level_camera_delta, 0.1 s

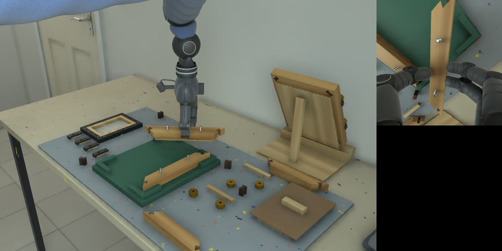R -11 523 1025, -1 100 1, 9 -1 100, 25, tips 0 -25 159, 15 22 159, -15 22 159. Base. Camera 614, -1 44 90, 100 1 0

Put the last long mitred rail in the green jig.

R447500496499463502485t500507496i500495498m500495498 B500500500
